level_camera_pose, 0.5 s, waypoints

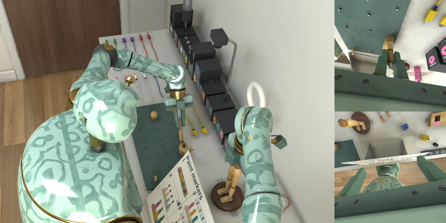R 224 867 597, 0 100 0, 34 0 -94, 110. L 97 1194 1069, 13 88 -46, 97 -1 25, 14. Base. Camera 1322, 3 72 69, 100 -4 0
R556717399500600500534500406110 L524798517513588454597499525014 B500500500

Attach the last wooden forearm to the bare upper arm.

L525802516512588455597499525000
